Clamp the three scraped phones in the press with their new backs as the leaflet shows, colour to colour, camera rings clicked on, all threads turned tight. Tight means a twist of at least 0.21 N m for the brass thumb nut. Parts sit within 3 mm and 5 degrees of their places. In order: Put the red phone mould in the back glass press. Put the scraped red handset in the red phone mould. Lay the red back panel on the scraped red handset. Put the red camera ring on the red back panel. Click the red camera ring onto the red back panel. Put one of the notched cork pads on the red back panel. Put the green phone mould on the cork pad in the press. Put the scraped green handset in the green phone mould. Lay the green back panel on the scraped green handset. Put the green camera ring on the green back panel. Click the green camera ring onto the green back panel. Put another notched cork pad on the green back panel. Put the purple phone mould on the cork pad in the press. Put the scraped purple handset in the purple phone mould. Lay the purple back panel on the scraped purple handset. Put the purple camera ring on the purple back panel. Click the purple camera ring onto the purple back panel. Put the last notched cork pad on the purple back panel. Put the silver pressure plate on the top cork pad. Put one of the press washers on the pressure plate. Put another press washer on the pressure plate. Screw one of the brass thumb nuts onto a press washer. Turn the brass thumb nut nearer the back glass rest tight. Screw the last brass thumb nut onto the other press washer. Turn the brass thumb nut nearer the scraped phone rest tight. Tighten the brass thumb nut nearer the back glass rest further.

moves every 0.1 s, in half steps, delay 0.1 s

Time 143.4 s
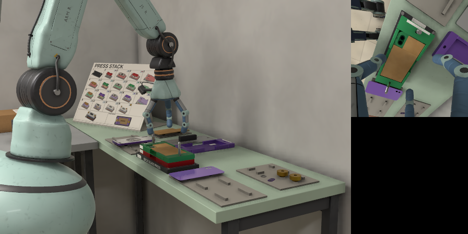C510 R493566586504600502590495542101t500441647i550529647m450529646e440441549

R530496536501548503500
R533500537501552503500
R530500534501552503500
R527500533501552503500
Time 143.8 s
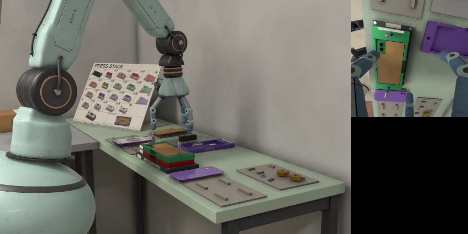C510 R499565593503600501600497508124t500430647i560535646m440535646e445443553

R527500533502552501500
R527500531502552501500
R527500531501554503500
R527500531501554503500
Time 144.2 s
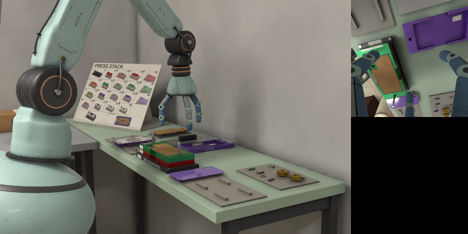C510 R505565600502600500595498469124t500430647i561535646m440535646e450447558

R527500533502552501500
R527500533502552501500
R528500533499552502500
R530504536499550502500
